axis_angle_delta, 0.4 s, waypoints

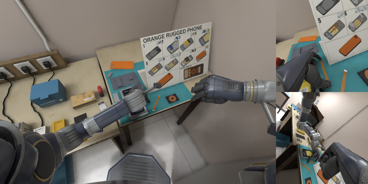R 350 -173 222, 23 40 -89, 11 90 43, 0, tips 21 44 80, 17 48 124, 6 43 74, -10 40 66, -22 39 60. L 481 6 18, 20 -37 -91, -88 -47 -1, 55, tips 16 1 124, 15 -95 125, 7 -44 65, -9 -41 57, -21 -41 52. Base. Head 6 56. Camera 103 6 603, 55 6 -83, 11 -99 0

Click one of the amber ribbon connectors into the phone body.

right position: 0.0 0.0 0.0; thumb: 0.0 0.0 0.0; index: 0.0 0.0 0.0; middle: 0.0 -0.1 0.0; ring: 0.0 0.0 0.0; little: 0.0 0.0 0.0
left position: -0.4 0.5 2.3; rotation: -0.03 -0.99 -0.13 0.1; gripper: 4.0; thumb: 0.0 -1.1 0.1; index: 0.0 1.1 0.1; middle: 0.0 -0.1 -0.2; ring: -0.1 -0.2 -0.1; little: 0.0 -0.1 -0.1
base: 0.0 0.0 0.0
head: -0.2 -0.1
